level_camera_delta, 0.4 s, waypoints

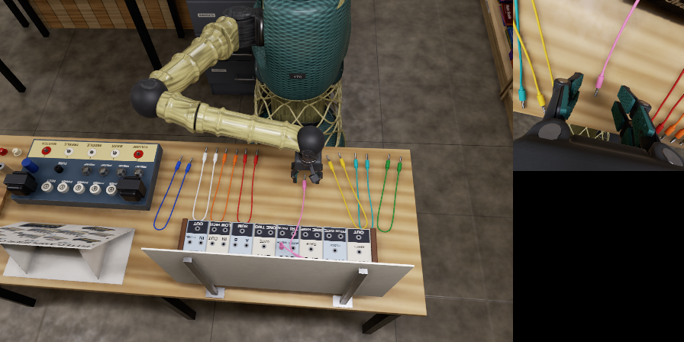R 80 1229 623, 0 100 4, -100 -1 8, 61. Base. Camera 2160, -6 88 46, 100 7 0

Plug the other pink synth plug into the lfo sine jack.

R500540502501500500500 B500500500
